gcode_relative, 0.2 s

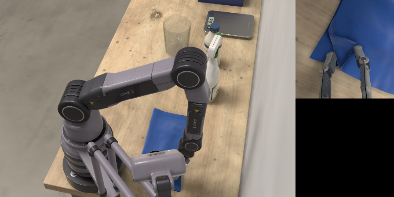R 207 -180 41, -23 19 -95, 1 98 19, 30. Camera -201 -803 1213, 32 60 -74, 86 -51 -4

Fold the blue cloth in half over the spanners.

G91 G1 X0.1 Y0.0 Z1.2
